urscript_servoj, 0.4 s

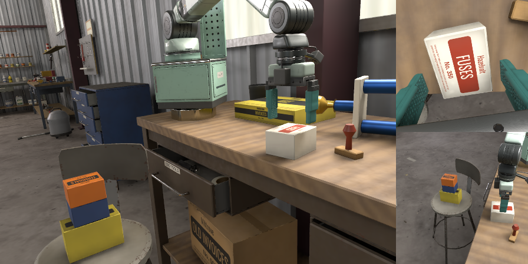R joints -48 69 -1 56 1 54 75, 433 443 973, 0 0 -100, 46 89 0, 94. Camera 1166 509 1122, -89 -38 -24, -37 92 -8
servoj([-0.8392, 1.2125, -0.0192, 0.9772, 0.0183, 0.9512, 1.3019])
rq_move(0)

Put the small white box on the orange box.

servoj([-0.8384, 1.3149, -0.0195, 0.9203, 0.0197, 0.9065, 1.2974])
